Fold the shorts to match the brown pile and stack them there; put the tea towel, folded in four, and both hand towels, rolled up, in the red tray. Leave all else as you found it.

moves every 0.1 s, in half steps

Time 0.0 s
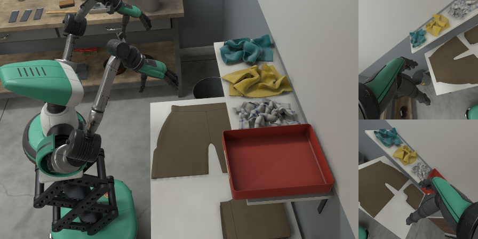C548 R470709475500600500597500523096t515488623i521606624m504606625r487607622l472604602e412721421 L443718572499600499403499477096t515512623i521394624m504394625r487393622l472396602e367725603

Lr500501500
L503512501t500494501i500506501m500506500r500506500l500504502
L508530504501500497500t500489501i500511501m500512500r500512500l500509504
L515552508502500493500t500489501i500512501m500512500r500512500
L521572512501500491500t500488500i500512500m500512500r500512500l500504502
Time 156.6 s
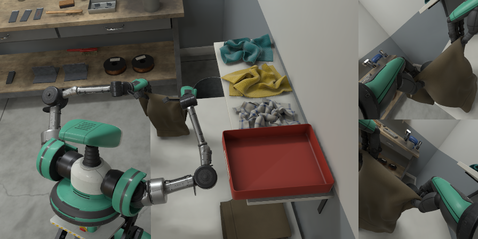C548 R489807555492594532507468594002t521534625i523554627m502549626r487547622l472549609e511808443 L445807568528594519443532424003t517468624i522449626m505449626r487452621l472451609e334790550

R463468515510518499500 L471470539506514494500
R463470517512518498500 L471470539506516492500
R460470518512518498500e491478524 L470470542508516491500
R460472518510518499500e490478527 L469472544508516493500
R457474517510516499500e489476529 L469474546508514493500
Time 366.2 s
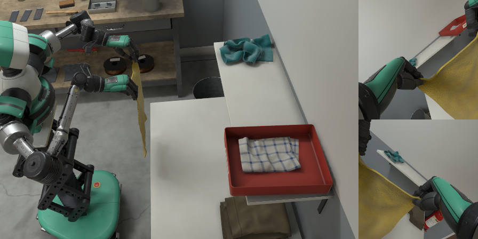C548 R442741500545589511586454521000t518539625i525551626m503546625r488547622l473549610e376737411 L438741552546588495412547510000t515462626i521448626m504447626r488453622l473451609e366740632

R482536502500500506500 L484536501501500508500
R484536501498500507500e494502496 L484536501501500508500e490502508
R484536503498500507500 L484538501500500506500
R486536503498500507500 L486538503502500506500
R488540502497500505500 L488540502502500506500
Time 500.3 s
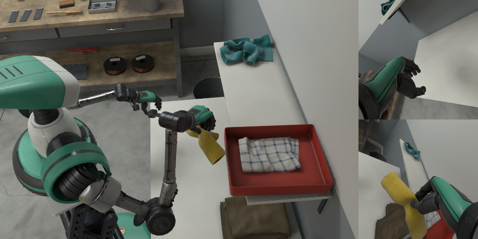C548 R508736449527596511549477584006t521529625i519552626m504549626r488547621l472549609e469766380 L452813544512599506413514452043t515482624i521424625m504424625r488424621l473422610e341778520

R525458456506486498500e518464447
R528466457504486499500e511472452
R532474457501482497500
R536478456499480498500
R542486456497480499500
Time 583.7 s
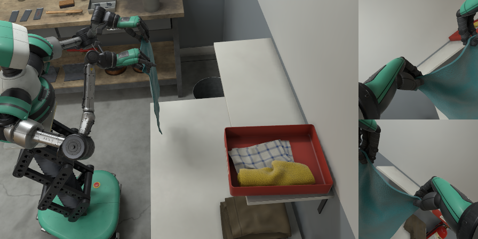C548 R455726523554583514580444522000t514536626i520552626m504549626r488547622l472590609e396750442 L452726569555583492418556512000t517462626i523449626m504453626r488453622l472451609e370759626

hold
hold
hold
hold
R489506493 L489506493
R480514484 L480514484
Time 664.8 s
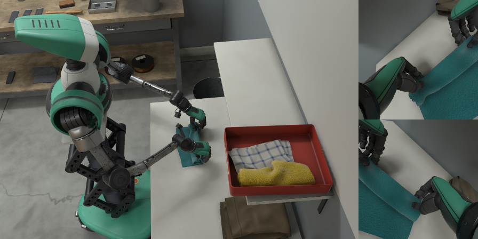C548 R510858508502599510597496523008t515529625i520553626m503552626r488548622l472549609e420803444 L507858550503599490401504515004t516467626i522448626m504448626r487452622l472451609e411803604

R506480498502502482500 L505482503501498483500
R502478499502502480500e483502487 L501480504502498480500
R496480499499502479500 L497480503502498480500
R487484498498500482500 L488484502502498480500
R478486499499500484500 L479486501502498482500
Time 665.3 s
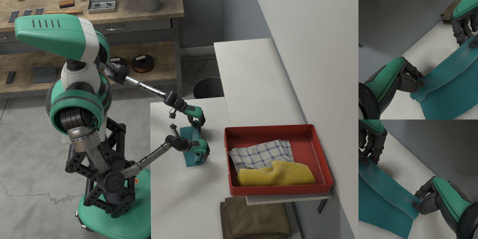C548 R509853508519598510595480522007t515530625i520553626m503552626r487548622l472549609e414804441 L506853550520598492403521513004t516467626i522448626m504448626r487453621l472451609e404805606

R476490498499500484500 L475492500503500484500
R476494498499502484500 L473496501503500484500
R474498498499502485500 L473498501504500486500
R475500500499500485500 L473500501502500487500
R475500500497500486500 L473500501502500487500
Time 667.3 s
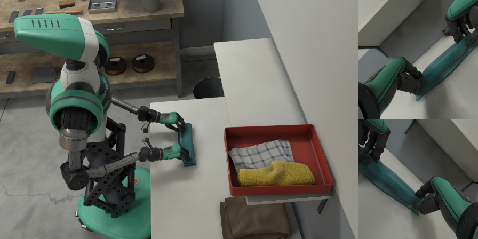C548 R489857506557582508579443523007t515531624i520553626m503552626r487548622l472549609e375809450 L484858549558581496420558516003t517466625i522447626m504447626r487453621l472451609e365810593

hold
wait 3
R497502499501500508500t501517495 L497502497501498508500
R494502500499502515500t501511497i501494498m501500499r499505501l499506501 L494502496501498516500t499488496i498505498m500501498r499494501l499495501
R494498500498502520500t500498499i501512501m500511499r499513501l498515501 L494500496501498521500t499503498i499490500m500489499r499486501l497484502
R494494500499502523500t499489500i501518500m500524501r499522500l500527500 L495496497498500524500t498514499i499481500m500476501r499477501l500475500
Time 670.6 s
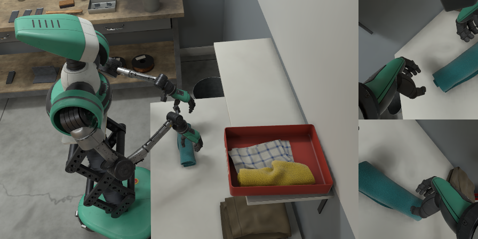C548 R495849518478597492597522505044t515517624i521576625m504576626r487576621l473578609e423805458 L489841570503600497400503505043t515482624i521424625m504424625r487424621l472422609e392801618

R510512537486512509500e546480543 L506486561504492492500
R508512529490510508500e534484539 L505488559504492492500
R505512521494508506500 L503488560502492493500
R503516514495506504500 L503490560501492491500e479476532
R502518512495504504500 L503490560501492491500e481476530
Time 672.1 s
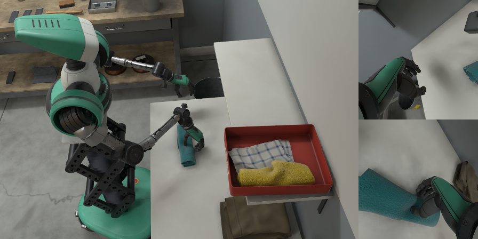C548 R497860527469594484595530492044t515517624i521576625m504576626r487576621l473578609e431801472 L491836594514599501401514494043t515482624i521424625m504424625r487424621l472422609e384793630

hold
Rt500501500
Rt500503500i500498500m500497500r500498500l500497500
R496504499499500503500t500505500i500496500m500495500r500495500l500495500
R494504500499500504500i500496500m500495500
R494502500499500504500t500504500i500496500m499495500r500495500l500495500
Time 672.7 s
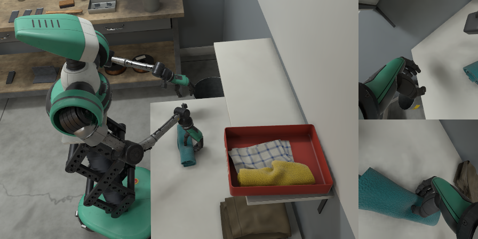C548 R496861527467593484594532492036t515521624i521572625m504571626r487572621l473574609e431801473 L491836594514599501401514494043t515482624i521424625m504424625r487424621l472422609e384793630

R493502498500502506500t500504500i500496500m499495500r500496500l500495500
R493502498t500504500i500496500m500494500r500496500l500495500
R493502498501500502500t500504500i500496500m500494499r500496500l500495500
R491500499t500504500i500496500m500494499r500496500l500495500
R491500499499500496500t500504500i500496500m500494500r500496500l500495500
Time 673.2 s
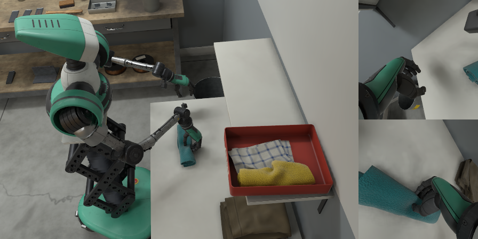C548 R494860527464592485593535491024t515526624i521567625m504563625r487565621l472566609e431801473 L491836594514599501401514494043t515482624i521424625m504424625r487424621l472422609e384793630

R492498501499498490500t500504500i500496500r500496500l500495500
R490496501499496484500t501504500i500496500m500495500r500496500l500495500
R487496500499496477500t501504500i500496500m500494499r500496500l500495500
R487496500499496473500t501505500i500495500m500494499r500495500l500495500
R489496499499494473500i500495500m500494499r500495500l500495500
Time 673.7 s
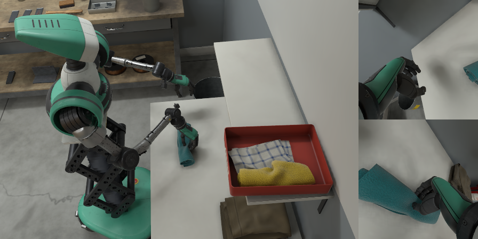C548 R493859527483597483598516494015t515529625i521561626m504558626r487559622l472558609e426804468 L491836594514599501401514494043t515482624i521424625m504424625r487424621l472422609e384793630

R492498501499494473500t500505500i500495500m500494500r500495500l500495500
R494500500499496479500t500506500i500494500m500494500r500495500l500494500 L500500500
R496500499500498487500t500502500i500493500m500493499r500495500l501494500
Ri500492499m501491498r500495500l501495500
R498502501i500491499m501491498r500494500
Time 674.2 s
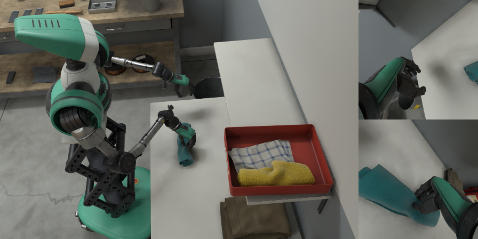C548 R492858527496598483600504497011t514528625i521556627m504553627r487552622l473550609e423806464 L491836594514599501401514494043t515482624i521424625m504424625r487424621l472422609e384793630

Ri500491498r500494500
Ri500491498m500496498
Rt501512498i499494498m500495497
Rt501518496i498493497m500494497
Rt502522495i498493497m501492497
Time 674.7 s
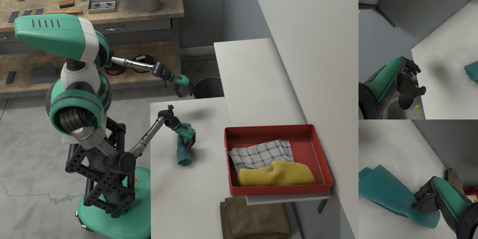C548 R492858527496598483600504497009t514527626i521550625m503551627r487548622l473549609e423806464 L491836594514599501401514494043t515482624i521424625m504424625r487424621l472422609e384793630

Ri499493497
Ri500493497
R499502498m501493496
R499496498
R497490497t502522494i499493497
R497482497499498498500
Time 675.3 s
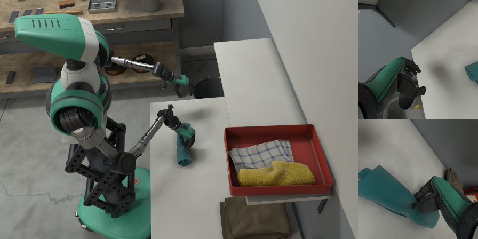C548 R492857527496598483600504497008t514527626i521549625m504550627r487548622l473549609e422806463 L491836594514599501401514494043t515482624i521424625m504424625r487424621l472422609e384793630

R497474497499496498500
R497470497500496500500
R495470497
R492470496499496503500e509496489
R490470497497494503500
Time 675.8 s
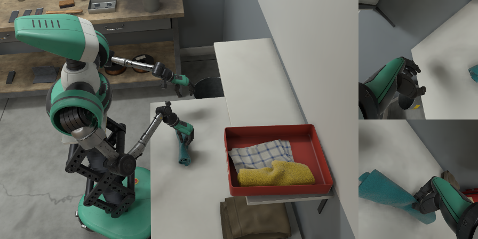C548 R490849526496598482600504501007t514527626i521549625m504550627r487548622l473549609e423806461 L491836594514599501401514494043t515482624i521424625m504424625r487424621l472422609e384793630

R492470496
R495472497498496501500
R497472497498496501500
R499470496499494503500
R501470496499494503500
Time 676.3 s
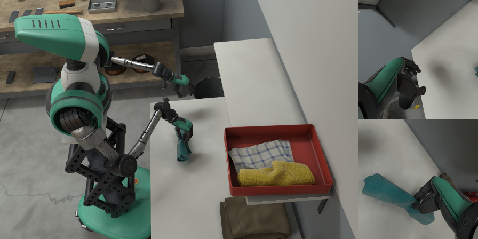C548 R489841525496598480600505505007t515527626i521549625m504550627r487548622l473549609e424805459 L491836594514599501401514494043t515482624i521424625m504424625r487424621l472422609e384793630

R501470497498494501500
R501470496498496501500
R499472496499496503500
R499476498499496503500
R501482497
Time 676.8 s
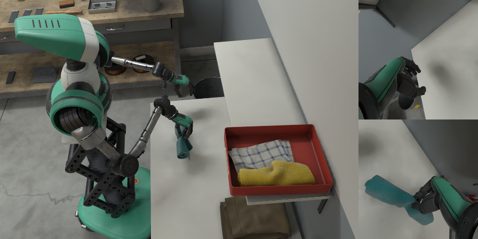C548 R489834524496598479599507509007t515527626i521549625m504550627r487548622l473549609e426804458 L491836594514599501401514494043t515482624i521424625m504424625r487424621l472422609e384793630

R501490497500498500500
hold
hold
hold
hold
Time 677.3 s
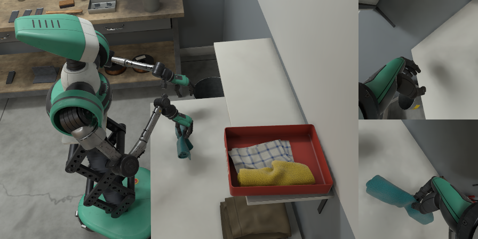C548 R489834524496598479599507510007t515527626i521549625m504550627r487548622l473549609e427803458 L491836594514599501401514494043t515482624i521424625m504424625r487424621l472422609e384793630

hold
hold
hold
hold
hold
R500496500 L500496500
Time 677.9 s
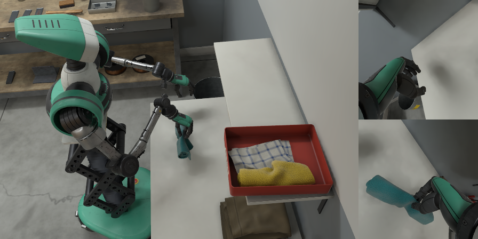C548 R489834524496598479599507510007t515527626i521549625m504550627r487548622l473549609e427803458 L491836594514599501401514494043t515482624i521424625m504424625r487424621l472422609e384793630

R500484500e491492510 L500486500e495494491
R500468500e477482518 L500470500e492484484
R498454501e474470524 L498454501e492472482
R496448501e476468523 L498448501e493468485
R498454501e479466520 L497454499e496468487
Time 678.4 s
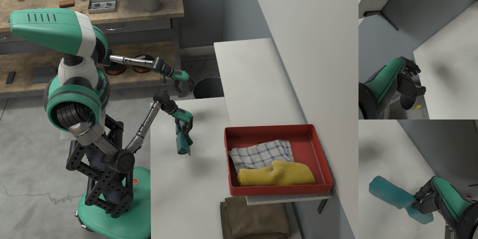C548 R489824524496598479599507510007t515527626i521549625m504550627r487548622l473549609e422798462 L491827594514599501401514494043t515482624i521424625m504424625r487424621l472422609e383789627

R500460500e482466515 L500460500e496466487
R500462500e484464514 L500462500e496466489
R500462500e482464515 L500462500e496466489
R500462500e480466517 L500462500e496468487
R500468500e479468518 L500468500e494470483
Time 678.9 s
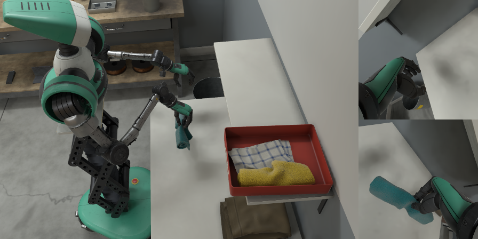C548 R489813524496598479599507510007t515527626i521549625m504550627r487548622l473549609e417789466 L491816594514599501401514494043t515482624i521424625m504424625r487424621l472422609e382780623

R500482500e477478518 L498482501e494482483
Re484492514
hold
R500500500
hold
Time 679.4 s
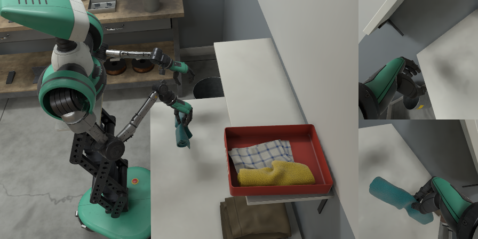C548 R489811524496598479599507510007t515527626i521549625m504550627r487548622l473549609e414786469 L491814594514599501401514494043t515482624i521424625m504424625r487424621l472422609e381777621

L500498500
hold
B500498502
B498494509
R499498498 B495487518
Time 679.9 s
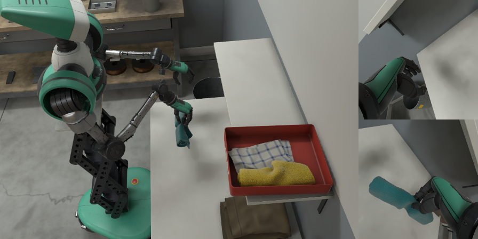C548 R489811525496598479599507511007t515527626i521549625m504550627r487548622l473549609e414786468 L490814594514599501401514493043t515482624i521424625m504424625r487424621l472422609e379777620

R499498496500500500500 B492481527
R496496493 L497494492500500500500 B490475535
B488469543
B486464550
B485460555
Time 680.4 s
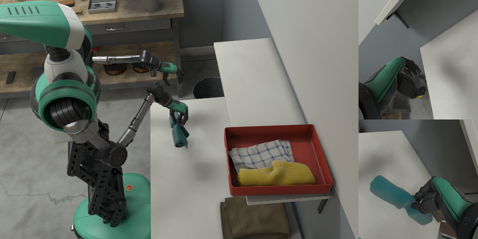C548 R484811524499598478597507525007t516527626i521549625m504550627r487547622l473549609e418786458 L475814594514599503403514479043t515482624i521424625m504424625r487424621l472422609e362777604

B484457560
B484454564
B483452566
B483451567
B483452567
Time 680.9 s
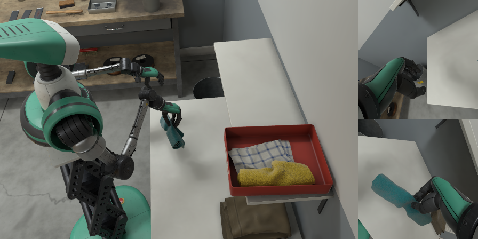C548 R475811522504598479588507547007t517527626i521549625m504549627r487547622l473549609e427786443 L451814587513599506411514457043t515482624i521424625m504424625r487424621l472422609e338777571

B483453565
B483455562
B485458558
B486462553
B487467547
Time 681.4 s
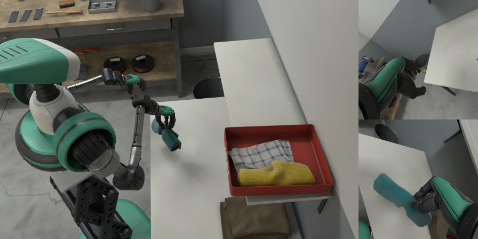C548 R468811518509598480575506565006t518528626i521549625m504549627r487547622l473549609e439786430 L429813576511599509423514438043t515482624i521424625m504424625r487424621l472422609e323777535

B489472539
B491478531
B494484523
B496490514
hold
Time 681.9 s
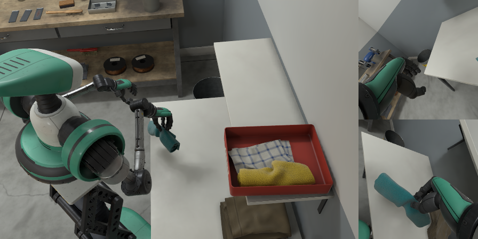C548 R465811516511598481568506573006t519528626i521550625m504549626r487547622l473549609e445786426 L421813570510599510430514430043t515482624i521424625m504424625r487424621l472422609e319777518

hold
hold
L498500501
hold
hold
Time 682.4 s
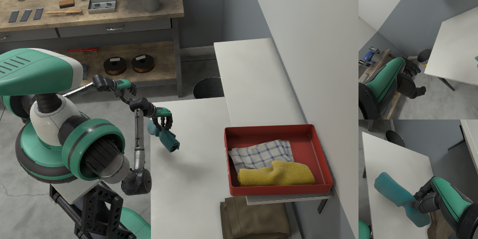C548 R465811517511598481568507573006t519528626i521550625m504549626r487547622l473549609e445786425 L420814570510599510430514430043t515482624i521424625m504424625r487424621l472422609e319777517

hold
hold
hold
hold
hold
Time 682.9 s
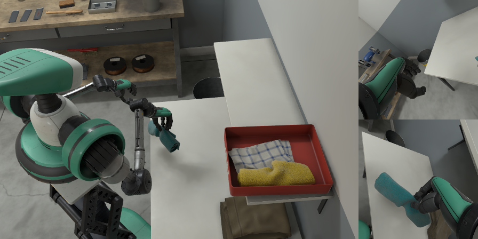C548 R465811516511598481568507573006t519528626i521550625m504549626r487547622l473549609e445786425 L420814570510599510430514430043t515482624i521424625m504424625r487424621l472422609e319777517

R502496499
R509486497502498499500e520494497
R520472495503496497500e544488492
R532454494506496494500e561480488
R541442490508496493500e559480486
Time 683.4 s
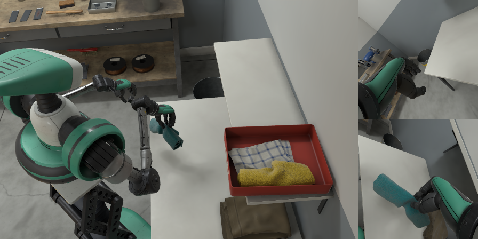C548 R470804516515598485566502575006t519528626i521550625m504549626r487547622l473549609e453784424 L420814570510599510430514430043t515482624i521424625m504424625r487424621l472422609e319777517

R542436488506494494500e544484487
R540434487507492496500e532488489
R537432485507492496500e530488490
R537432483506492494500
R535430484506492494500
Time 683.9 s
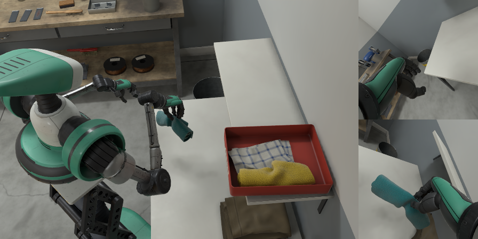C548 R480788512520598492561494579006t519529626i521550626m504549626r487547622l473549609e463780421 L420814570510599510430514430043t515482624i521424625m504424625r487424621l472422609e319777517

R534430482505492496500
R532430483503492497500
R532430481505492496500
R531432479505492496500
R530430477505490496500
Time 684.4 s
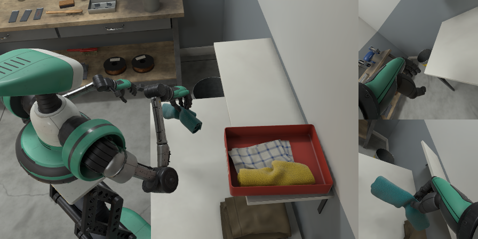C548 R489769508524597498555488583006t519529626i521551626m504549626r487547622l473549609e470776420 L420814570510599510430514430043t515482624i521424625m504424625r487424621l472422609e319777518

R532432475503490497500
R532432475504492499500
R532432475504492499500
R531430473502490499500
R531430468502488499500
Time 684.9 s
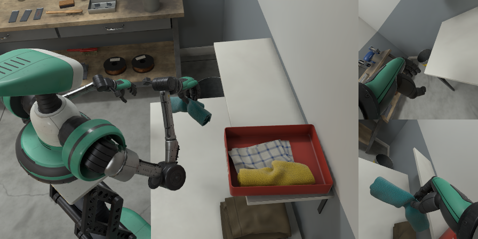C548 R498749500526597504546484587006t520529626i521551626m504549626r487547622l473549609e477770421 L420814570510599510430514430043t515482624i521424625m504424625r487424621l472422609e319777517

R531430466502490499500
R530432464502490499500
R532436464502488499500e535460486
R533442461502488499500e544452462
R536446458502490499500e543448447
